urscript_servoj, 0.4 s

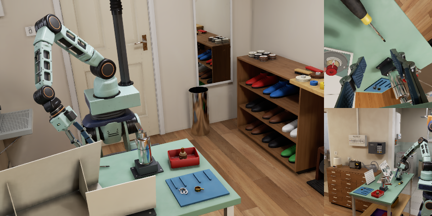R joints 72 40 38 110 8 46 -99, 427 -183 132, 20 46 -86, -81 57 12, 60. Torso joints 442. Base. Camera 1865 -289 838, -88 29 -37, 34 94 -8
servoj([1.2640, 0.6990, 0.6628, 1.9235, 0.1360, 0.7948, -1.7205])
rq_move(144)
set_torso([0.442])
set_base([0.000, 0.000, 0.0000])

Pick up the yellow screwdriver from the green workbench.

servoj([1.3828, 0.9769, 0.6559, 1.6592, -0.0079, 1.0282, -2.0957])
set_base([0.000, 0.000, 0.0002])
